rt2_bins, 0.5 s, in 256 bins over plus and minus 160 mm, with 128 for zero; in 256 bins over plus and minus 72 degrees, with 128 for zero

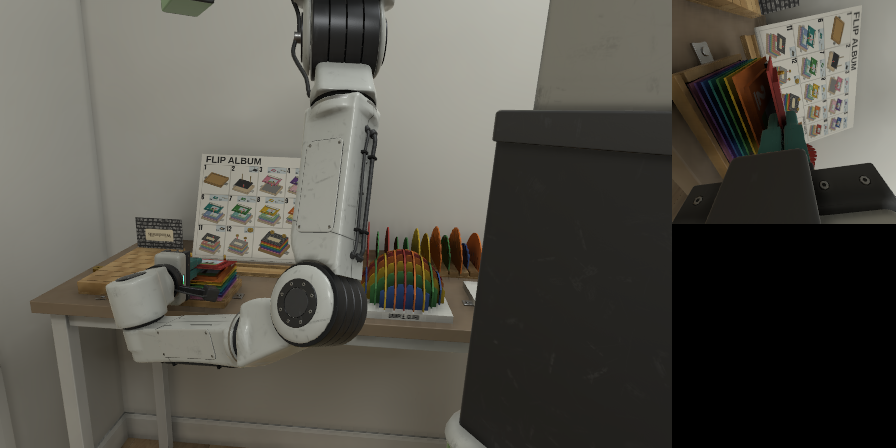R 644 160 56, 82 -56 -12, 10 -7 99, 7. Base. Camera -215 325 372, 83 -50 -25, -51 -86 4

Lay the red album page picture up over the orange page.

0 127 129 128 128 128 128 195 128 128 128
